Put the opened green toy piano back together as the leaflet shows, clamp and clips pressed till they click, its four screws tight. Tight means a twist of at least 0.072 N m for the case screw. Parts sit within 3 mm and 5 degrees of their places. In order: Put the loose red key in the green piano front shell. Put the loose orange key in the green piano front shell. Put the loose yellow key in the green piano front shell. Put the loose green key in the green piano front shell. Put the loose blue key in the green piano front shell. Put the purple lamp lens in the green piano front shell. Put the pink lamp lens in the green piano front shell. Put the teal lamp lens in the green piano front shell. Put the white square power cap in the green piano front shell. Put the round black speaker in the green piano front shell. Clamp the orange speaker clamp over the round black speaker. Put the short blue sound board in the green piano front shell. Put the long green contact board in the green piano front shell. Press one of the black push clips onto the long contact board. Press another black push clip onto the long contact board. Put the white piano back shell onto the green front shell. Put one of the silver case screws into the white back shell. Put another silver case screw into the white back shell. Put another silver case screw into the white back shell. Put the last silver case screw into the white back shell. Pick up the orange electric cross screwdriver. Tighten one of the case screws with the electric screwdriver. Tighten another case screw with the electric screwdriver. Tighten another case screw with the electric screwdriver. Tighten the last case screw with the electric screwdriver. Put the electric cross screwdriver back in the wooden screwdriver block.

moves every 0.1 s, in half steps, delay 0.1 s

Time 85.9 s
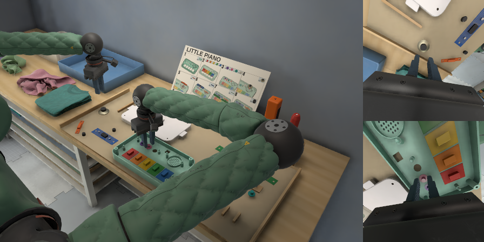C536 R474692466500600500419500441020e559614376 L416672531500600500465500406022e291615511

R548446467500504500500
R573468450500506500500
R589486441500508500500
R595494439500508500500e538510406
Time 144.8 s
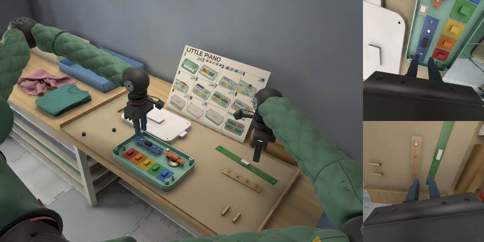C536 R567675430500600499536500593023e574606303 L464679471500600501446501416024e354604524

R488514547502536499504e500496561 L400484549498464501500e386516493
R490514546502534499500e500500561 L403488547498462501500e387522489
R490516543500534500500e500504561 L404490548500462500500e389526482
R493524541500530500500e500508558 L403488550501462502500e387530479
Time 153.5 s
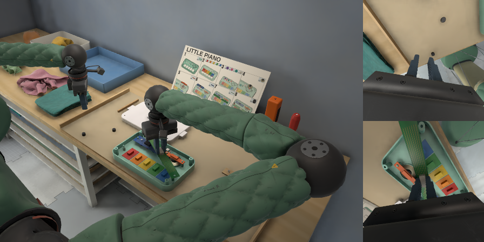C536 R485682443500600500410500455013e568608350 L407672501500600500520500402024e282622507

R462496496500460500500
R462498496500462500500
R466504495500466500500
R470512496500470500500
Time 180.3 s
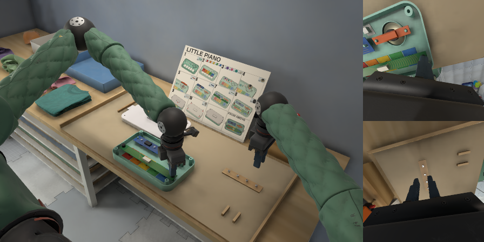C536 R567672419500600500437500423022e575617293 L497689424500600500536500407000e411598509

L497530500e511518501
L497532500
hold
hold
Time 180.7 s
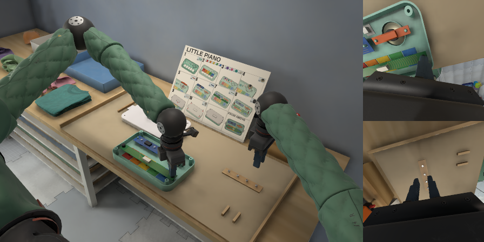C536 R566672419500600500437500423022e575617293 L497689424500600501536501407000e411598508

L497528500
L498518501
L498508501
L497500500
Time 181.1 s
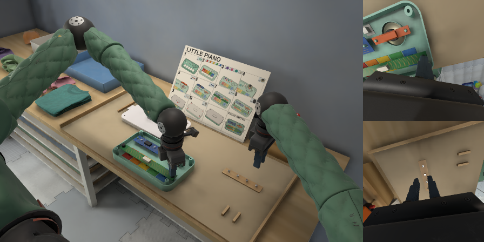C536 R567672419500600500437500423022e575618293 L497689424500600501536501407000e411598508

L497492500
hold
hold
hold
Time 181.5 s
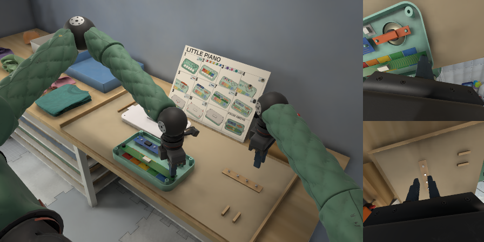C536 R567672419500600500437500423022e575618293 L497688424500600500536500407000e411598508

L497496500
L498494501
L498482501
L495468507500504500510
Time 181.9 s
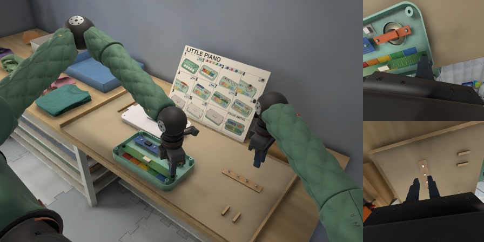C536 R567672419500600500437500423022e575617293 L497688424500600500536500407000e411597508

L491464529500512500507
L485472556500518500511
L478484582499528498500
L474494599500534500514e425524538
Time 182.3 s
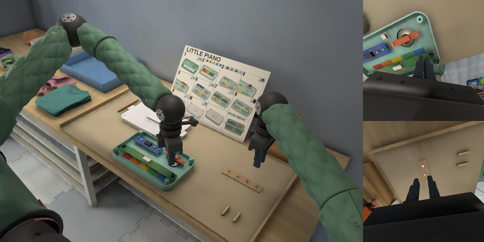C536 R567672419500600500437500423022e575617293 L495681432500600500526500403004e404596511

L472500606500536500500e422524535
L474498607500538500508
L472498609500538500500
L472498609500538500507
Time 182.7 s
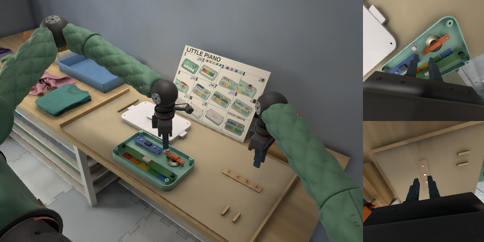C536 R567672419500600500437500423022e575617293 L490681455500600500498500400026e386601519

L474498607502538499500
L474498607503538500507e438524517
L472498606501538502500e447520512
L474496607500538500507e448522510
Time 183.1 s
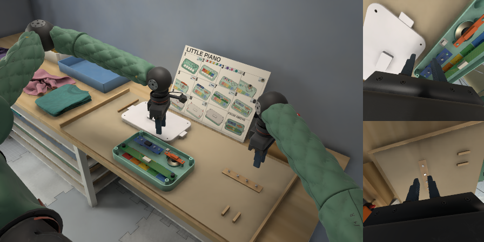C536 R567672419500600500437500423022e575617292 L484682479500600500470500404040e370606523

L472498606500536500500e453526509
L473498603502536499504e457526508
L476502595502534499500e466524506
L482506574500526500500e480518504
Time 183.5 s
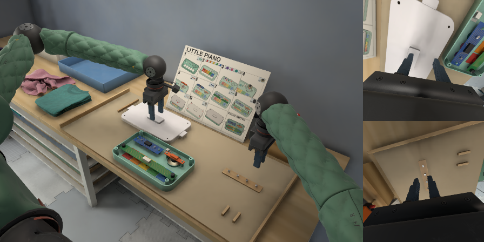C536 R567672419500600500437500423022e575617292 L479682502500600500446500416051e357610525

L488514545500516500500e495520504
L494520521
L497516505503502500500
hold
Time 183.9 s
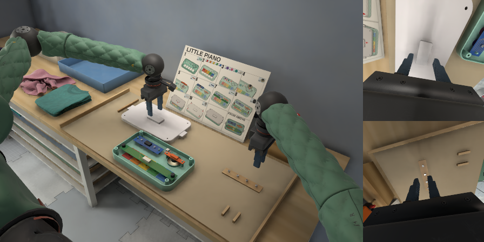C536 R567672419500600500437500423022e575617292 L477685510500600500437500422051e352613526

L497496500500500500500
hold
hold
hold
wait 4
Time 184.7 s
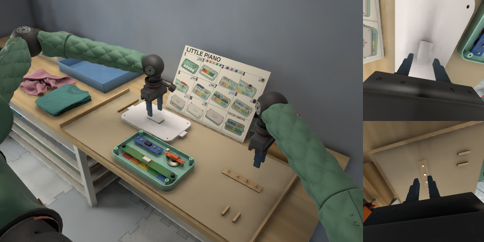C536 R567672419500600500437500423022e575617292 L477686510500600500437500422051e352614526

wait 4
L499508498
L499520498
L499528498
L499528498
